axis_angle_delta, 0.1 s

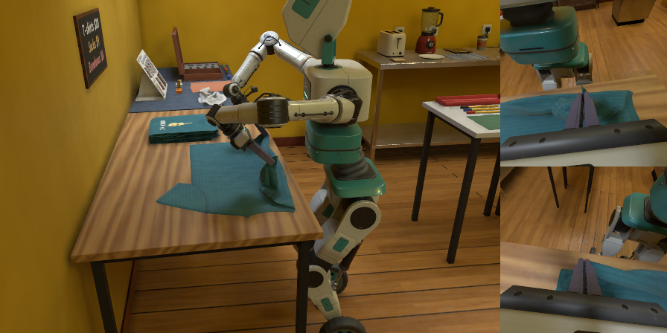R 294 -287 61, -57 -7 -82, -13 99 0, 4. L 291 167 121, -70 -10 -70, -14 99 0, 5. Base. Camera 357 1577 734, 0 -91 -41, -100 0 -2

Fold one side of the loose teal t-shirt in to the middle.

right position: -0.3 0.0 0.7; rotation: 0.11 -0.99 0.02 1.1; gripper: 0.0
left position: -0.7 -0.2 1.4; rotation: 0.21 -0.98 0.01 1.2; gripper: 0.6
base: 0.0 0.0 0.0
